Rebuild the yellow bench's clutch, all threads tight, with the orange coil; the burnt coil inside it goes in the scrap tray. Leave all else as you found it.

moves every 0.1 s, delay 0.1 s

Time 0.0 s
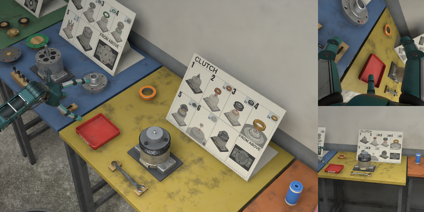C547 R416814556567561541570465438148t500416653i573542653m427542653e348769470

hold
R500497500
R500492500e500492500
R500487500e500486500
R500488500e500485500
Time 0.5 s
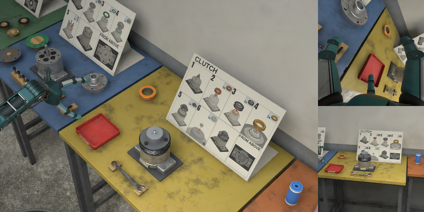C547 R416812556567561541570465438148t500416653i573542653m427542653e348768470

R500494500
hold
hold
hold
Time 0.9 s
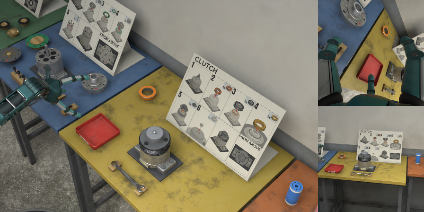C547 R416810556567561541570465438148t500416653i573542653m427542653e348764470

hold
R500484500
R500469500
R500462500
R500462500
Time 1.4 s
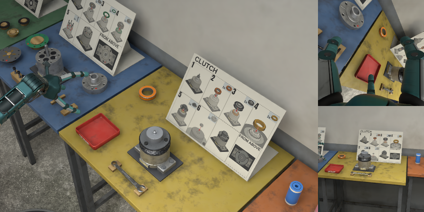C547 R416803556567561542570465438148t500416653i573542653m427542653e348764470

R500461500
R500463500
R501472500
R501482500
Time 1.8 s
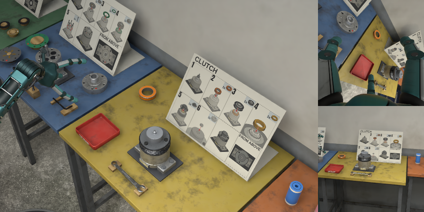C547 R416787556567562541570465438148t500416653i573542653m427542653e349764472

R500492500
hold
hold
hold
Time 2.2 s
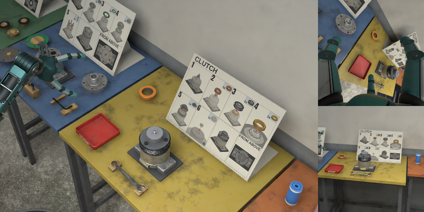C547 R416783556567561541570465438148t500416653i573542653m427542653e350765474

B500500497
B501500489
B502500478
R501500500 B502500465
B502500454
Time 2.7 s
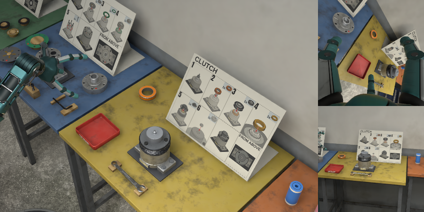C547 R419783554568561539568465436148t500416653i573542653m427542653e351765474

B503500444
R501499499 B504500436
B505500429
B505500425
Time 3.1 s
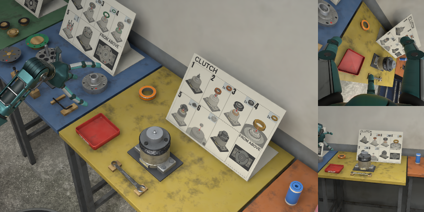C547 R432783542574561528558465426148t500416653i573542653m427542653e352765474

B505500421
B505500419
B505500420
B505500422
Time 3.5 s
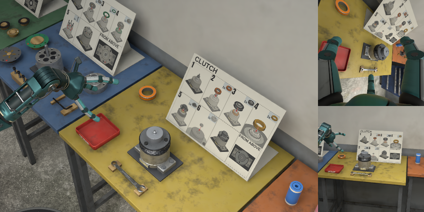C547 R448782523578561511539465415148t500416653i573542653m427542653e355765475

B505500426
B505500432
B504500440
B503500449
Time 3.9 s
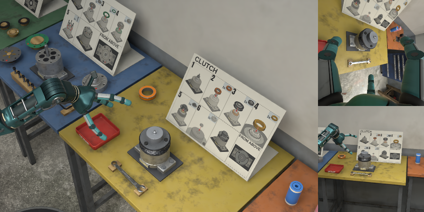C547 R459782501579561494520465409148t500416653i573542653m427542653e357765474

R499500500 B503500459
B502500470
B501500482
R500500501
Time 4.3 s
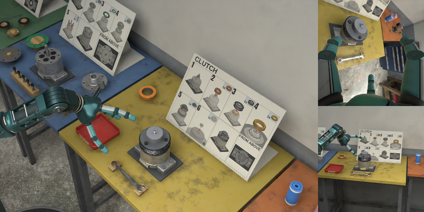C547 R463782487577561484508465407148t500416653i573542653m427542653e358765474

hold
R500500501
hold
hold
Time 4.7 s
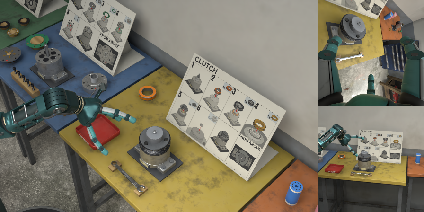C547 R463783486577561483507465407148t500416653i573542653m427542653e359765474

hold
hold
hold
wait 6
R505500497506504502500t500501500i499500500m501500500
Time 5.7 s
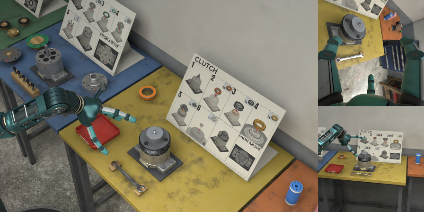C547 R463782487577561483507465407148t500416653i573542653m427542653e359765474

R511501493513509504500t500507500i494497500m506497500
R514504491516511505500t500512500i490494500m510494500
R513507492516511506500t500511500i490494500m510494500
R511509493516511506500t500509500i491495500m509495500
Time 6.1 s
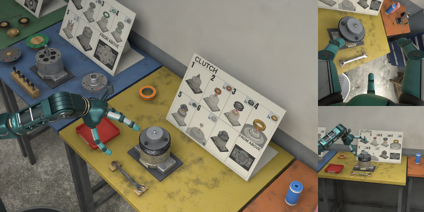C547 R467784484571569485497482402134t500425653i565538653m435538653e363765475

R509510494516511505500t500506500i491495500m509495500
R507512494515511505500t500505500i491495500m509495500
R506513495515511505500t500505500i491495500m509495500
R505514495516511505500t500506500i491495500m509495500
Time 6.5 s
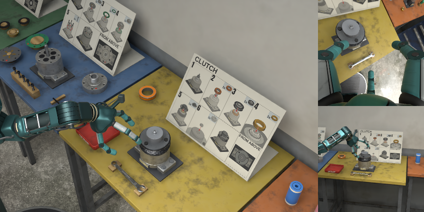C547 R470789481564577491481504402112t500433653i555531653m445531653e368766476

R505514496516511505500t500508500i490494500m510494500
R505514496515511505500t500508500i490494500m510494500
R505513496514510504500t500508500i490494499m510494499
R503508498509506503500t500508500i490494494m510494494
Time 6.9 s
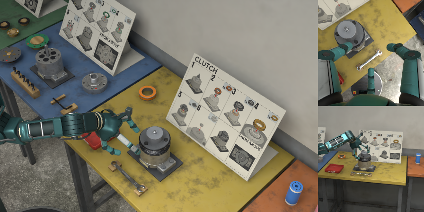C547 R472795480557582500465524409089t500442653i543525653m457525653e370766476

R501503499t500508499i490494489m510494489
Rt500509499i489494485m511494485
R499500500t500512494i490494489m510494489
Rt500512491i491495494m509495494
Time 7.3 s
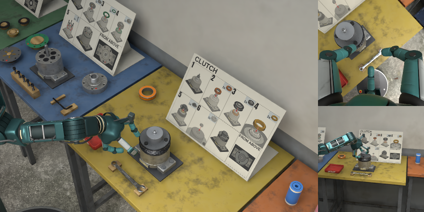C547 R473796479555583503462528412060t500453652i530517640m470517640e371766476

Rt500511488i497498498m503498498
Rt500512489i497498499m503498499
Rt500510493
Rt500508496
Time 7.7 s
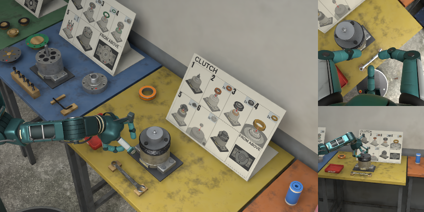C547 R473796479556583502462528412041t500468639i524514636m476514636e370766476

Rt500497504i495497498m505497498
Rt500503501i487493493m513493493
Rt500498499i500500501m500500501
R500501500500501500500t500502497i505503502m495503502
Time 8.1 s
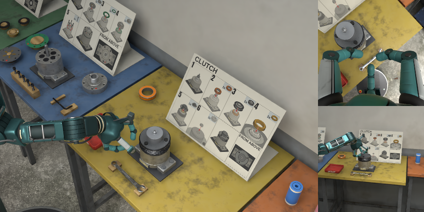C547 R473796479556583502462528412027t500472639i516509633m484509633e370766476

R499509498501504506500t500499498i509505504m491505504
R496519497502507512500
R496523496502509516500
R496524496502509517500
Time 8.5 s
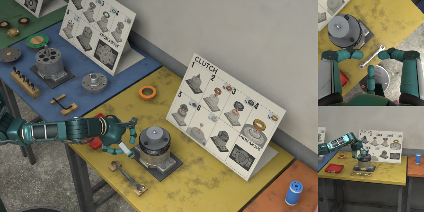C547 R471802479546589500453525416039t500472636i524514636m476514636e372766475

R496524496502509516500
R495525496502509516500
R495525495502509517500
R496524495502509517500
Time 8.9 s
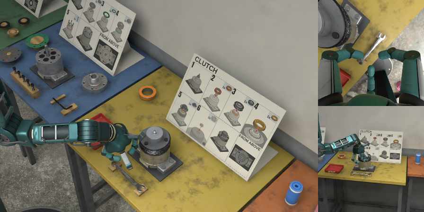C547 R469813477523597499437514424039t500472636i524514637m476514637e378766474

R497525496501509516500
R498528497501508514500
R500532499501506509500
R501534501
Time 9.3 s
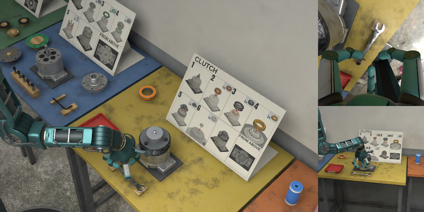C547 R467824475501600500426501432039t500472636i524514637m476514637e387765473

R501526502
R501516502
R501507501
hold
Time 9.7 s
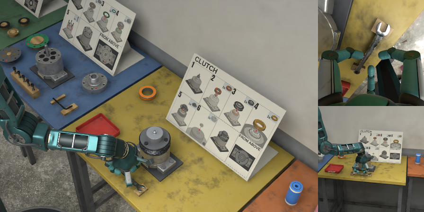C547 R468834476500600500426500433039t500472636i524514637m476514637e390764473

hold
R501504500500499500500
R501508500
R502509500
R502509501
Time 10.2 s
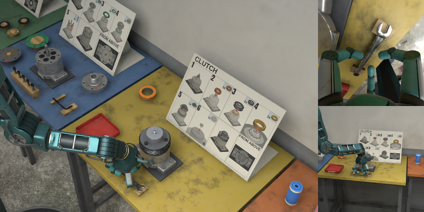C547 R468836476500600500426500433039t500472636i524514637m476514637e391764473

R502509501500499499500
R501509501
R501506500500499500500
hold
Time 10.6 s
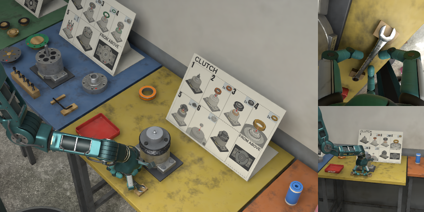C547 R469840476500600500427500432039t500472636i524514637m476514637e393764473

hold
R500500500
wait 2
Rt500507500i495497500m505497500
Rt500512500i490494500m510494500
Rt500512500i489494500m511494500
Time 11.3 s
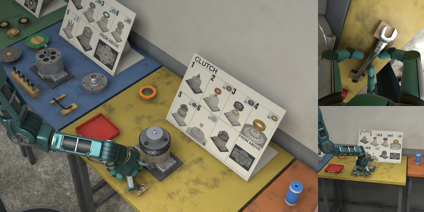C547 R469840476500600500427500432038t500473636i524514637m476514637e393764472

Rt500500499i498499499m502499499
Rt500500498i497498497m503498497
Rt500502497i496497495m504498495
Rt500505498i494496496m506497496
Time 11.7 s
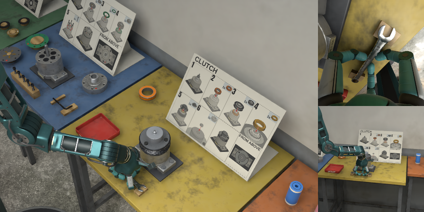C547 R469840476500600500427500432022t500480636i517510636m484509636e393764472

hold
Rt500505498i496498499m503498499
hold
hold
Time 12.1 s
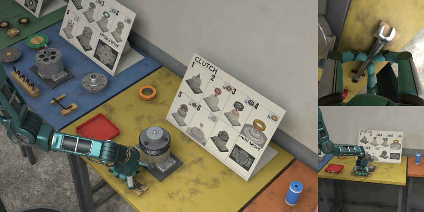C547 R469840476500600500427500432016t500481635i513507634m487507633e393764472

Rt500506497m503498499
hold
hold
R500491500
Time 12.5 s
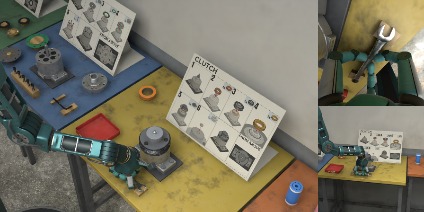C547 R469840476500600500427500432015t500482636i513507634m487507634e393764472

R500481500
R500469499
R498460499
R498455499
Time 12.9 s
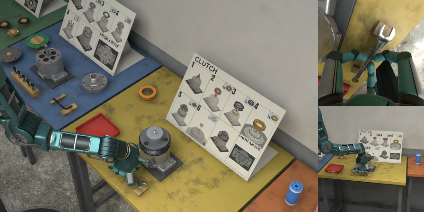C547 R469833476500600500427500431015t500482636i513507634m487507634e391764473

R498454499
R499454498
R499455499
R500464506500499500500
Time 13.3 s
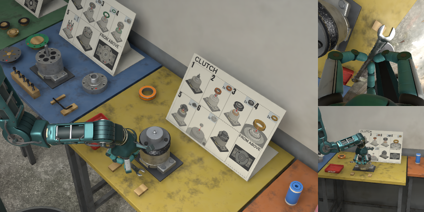C547 R468814475501600500427501432015t500482636i513507634m487507634e390764473

R501474515500497500500
R503487525500495500500t500506496i498497499m502498499
R504496531500494500500i498497499m502497499
R503501534501493500500i498497499m502497499
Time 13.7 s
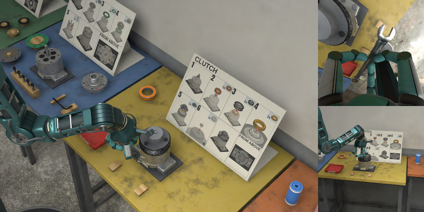C547 R468802481501600500430501429015t500482636i513507635m487507634e392764474

R504501535501493500500i498497498m502497498
R504500535501493499500i498497498m502497498
R504500535501493499500i498497498m502497498
R503501534501493499500i498497498m502497498
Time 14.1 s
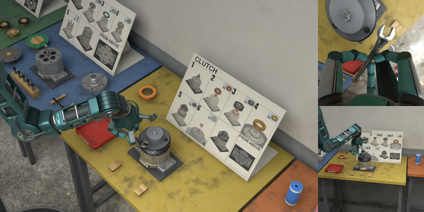C547 R470802496501600500437501422015t500482636i513507635m487507635e395763477

R503501533501493500500i498497498m502497498
R502500524501495500500i498497498m502497498
R501500513i498497498m501497499
R501499505500499499500i498497499m501497499
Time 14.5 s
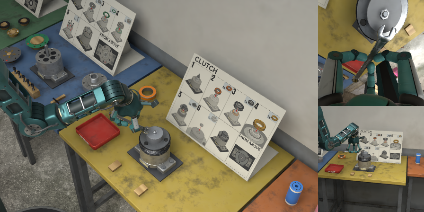C547 R471803509502600501445502416015t500482636i513507635m487507634e398762480

Ri498497499m501497499
Ri498497499m501497499
R500500500501500500500i498497498m501497499
Ri498497498m501497499
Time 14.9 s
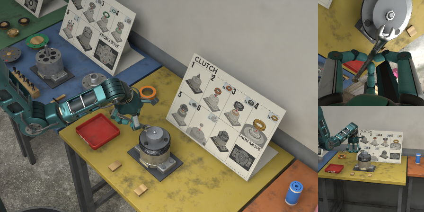C547 R472803510502600501446502416015t500482636i513507635m487507635e398762481

Ri498497498m501497499
R500500499i498497498m502497498
R502503499499500501500t500505498i496498497m504498497
R504505499
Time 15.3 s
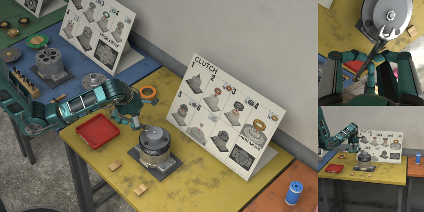C547 R472803510502600502446503416015t500482636i513507635m487507635e398762481

R506506499499501501500
R506507499499501501500
hold
hold
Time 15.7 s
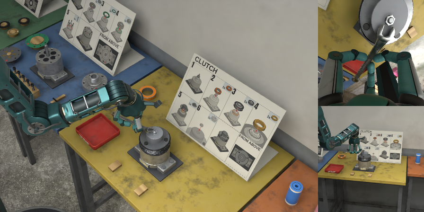C547 R474806510500600500445500416015t500481637i512507634m488507634e401761481

R500499500500500500500
hold
hold
R500500499
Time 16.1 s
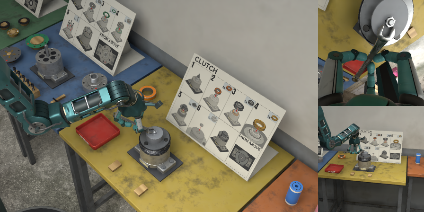C547 R474806510500600500445500416014t500481637i512507634m488507634e401761481

R500501498
hold
R501500499
R503500499
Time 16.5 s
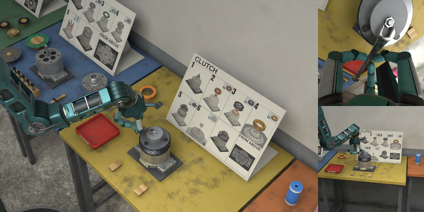C547 R474806509500600500445500416014t500481637i512507634m488507634e401761481

R504500499
hold
hold
R502499498
hold
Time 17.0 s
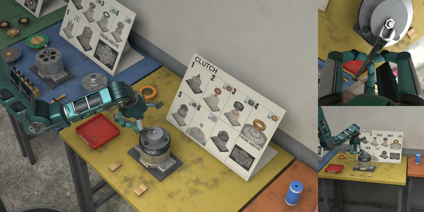C547 R475806509500600500445500416014t500481637i512507634m488507634e402761481

hold
R501500498
hold
hold
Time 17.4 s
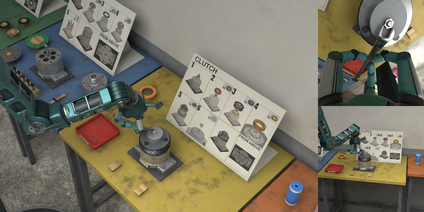C547 R475806509500600500445500416014t500481637i511507634m488507634e401761481

R502500498
R503500499
R504500499
R505500498
hold
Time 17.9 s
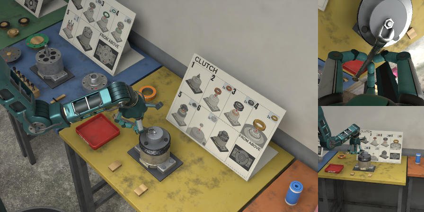C547 R475806509500600500445500416014t500481637i511507633m488507634e402761481

R505499498
hold
hold
hold
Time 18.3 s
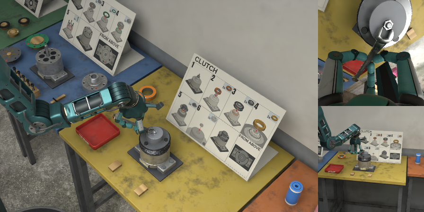C547 R475806509500600500445500416013t500481637i511506633m488507634e402761481

R503500499500501500500
R502500499500502500500
R503500499
hold
R505500499
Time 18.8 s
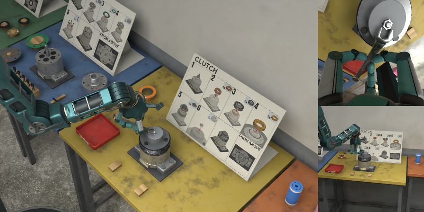C547 R475807509500600500444500417013t500481637i511506633m488507634e402761481

R506500498
hold
R506499497
hold
